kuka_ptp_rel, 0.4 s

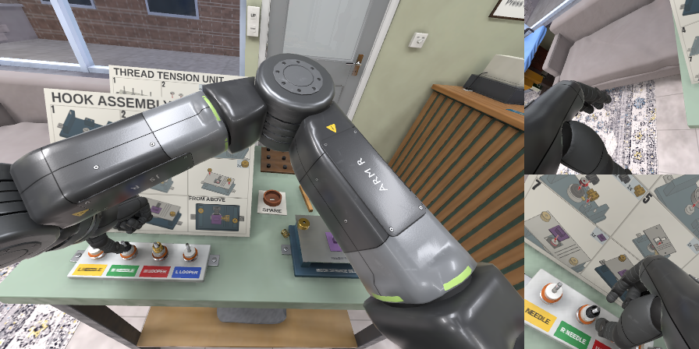R joints 122 0 -97 102 -99 101 -55, 438 64 78, 0 0 -100, 89 -46 0, 12, tips 15 28 125, 15 66 125, 7 44 74, -10 40 66, -21 39 59. L joints 132 68 -67 100 92 -109 33, 419 371 313, 0 0 -100, -100 0 0, 96, tips 15 12 123, 21 -106 124, 4 -106 125, -13 -107 122, -28 -104 102. Torso joints 185. Base. Head -29 32. Camera 153 -40 417, 65 -41 -64, -48 -87 8

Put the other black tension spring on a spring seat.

R: PTP_REL {A1 11.71, A2 14.41, A3 0.54, A4 13.76, A5 9.28, A6 -1.79, A7 -2.71}
R: GRIP(12.2)
L: PTP_REL {A1 0.02, A2 -0.02, A3 0.03, A4 -0.11, A5 -0.02, A6 -0.03, A7 -0.08}
